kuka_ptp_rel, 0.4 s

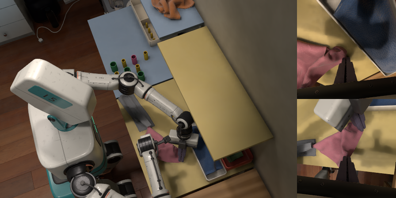R joints 82 49 -89 134 79 -82 91, 333 -128 82, 8 15 -99, -10 -98 -15, 2. L joints 76 -13 -89 45 -82 75 -68, 457 -173 17, -20 -30 -93, 83 -55 0, 2. Torso joints 303. Base. Camera 267 -600 1515, 9 46 -88, 93 -35 -9

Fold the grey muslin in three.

R: PTP_REL {A1 -1.08, A2 2.66, A3 -0.66, A4 1.24, A5 -1.31, A6 0.88, A7 -1.30}
R: GRIP(0.0)
L: PTP_REL {A1 0.28, A2 2.08, A3 1.03, A4 2.42, A5 0.84, A6 -0.09, A7 1.34}
L: GRIP(0.0)
